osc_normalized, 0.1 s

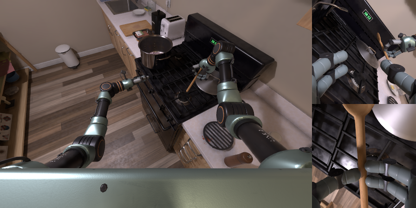R 696 -266 1095, 25 20 -95, -49 -81 -31, 5, tips 0 -13 130, 12 9 130, -12 9 131. L 662 67 1110, 50 -86 -10, -56 -41 71, 48, tips 0 33 145, 12 -32 146, -12 -32 147. Base. Head 0 57. Camera 126 0 1649, 54 0 -84, 0 -100 0

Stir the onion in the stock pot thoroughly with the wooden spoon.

[0.067, 0.155, -0.007, 0.058, -0.020, -0.117, 1.00, 0.000, 0.000, 0.000, 0.000, 0.000, 0.000, 0.000, 0.000, 0.000, 0.000, 0.000, 0.000, 0.000, 0.000, 0.000, 0.25, 0.000, 0.000, 0.000, 0.000, 0.000, 0.000, 0.000, 0.000, 0.000, 0.000, 0.000, 0.000, 0.000, 0.000]
